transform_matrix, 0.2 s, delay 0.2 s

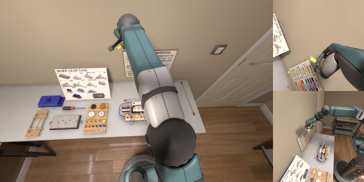R -54 773 554, 12 26 -96, -33 92 20, 0, tips 18 41 107, 19 53 109, 7 45 63. Base. Head 82 58. Camera -54 243 930, 8 52 -85, 99 -14 0
matrix: -0.934 -0.334 0.124 -0.054 -0.295 0.921 0.256 0.773 -0.199 0.202 -0.959 0.554; gripper: 0.000; thumb: 0.018 0.041 0.107; index: 0.019 0.053 0.109; middle: 0.007 0.045 0.063
base: 0.000 0.000 0.000
head: 1.432 1.014

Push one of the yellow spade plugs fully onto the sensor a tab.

matrix: -0.936 -0.330 0.125 -0.050 -0.291 0.922 0.257 0.772 -0.200 0.204 -0.958 0.555; thumb: 0.020 0.055 0.098; index: 0.022 0.038 0.099
base: -0.039 -0.001 0.081
